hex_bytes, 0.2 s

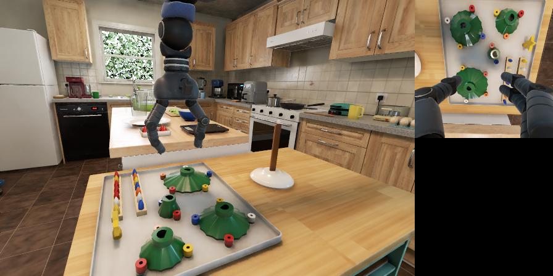R -75 147 490, 0 100 -1, -92 0 -39, 81, tips 0 -58 177, 15 45 178, -15 45 178. Base. Camera 318, 1 26 97, 100 -3 0

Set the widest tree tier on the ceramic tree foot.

63B6E79027ED7FF8E095F8008458008007B48018007B4801800800800
